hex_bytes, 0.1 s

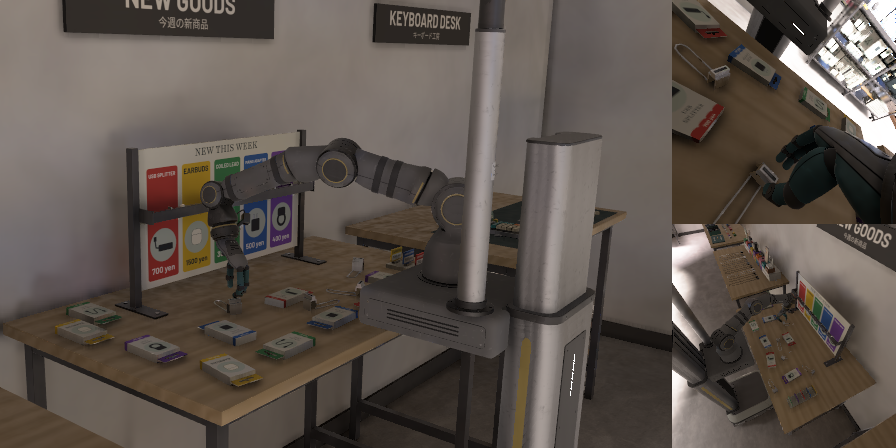R -214 560 1747, -13 97 20, 55 24 -80, 29, tips 13 19 104, 18 60 105, 4 60 106. Base. Camera 622, 1 22 97, 100 -3 0

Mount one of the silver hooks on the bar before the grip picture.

802808823800800800A26800800800800800800800800800800800800
